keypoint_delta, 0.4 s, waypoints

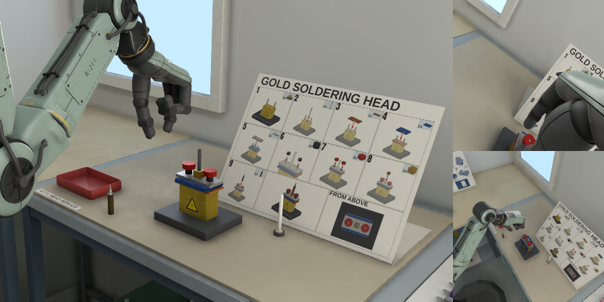R -119 307 1055, 0 100 4, 64 -3 77, 14, tips 19 33 149, 20 80 150, 8 52 90, -13 48 80. Camera 1360, 1 32 95, 100 -4 0

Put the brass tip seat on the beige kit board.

R576507491491499495497500501t500500500i500500500m499500500r500500500
